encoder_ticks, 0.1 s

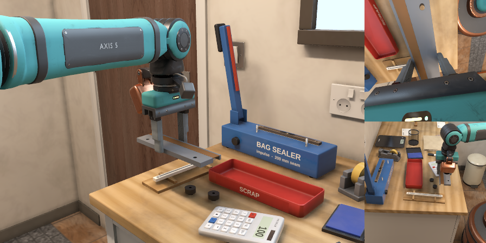R joints -33 -5 98 0 88 -75, 517 293 135, 0 0 -100, -95 -31 0, 57. Base. Camera 246 -423 417, 37 88 -29, 92 -39 -4
1674,1987,3158,2044,3044,1192,57,0,0,2048

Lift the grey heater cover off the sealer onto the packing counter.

1647,1927,3253,2050,3009,1213,47,0,0,2048
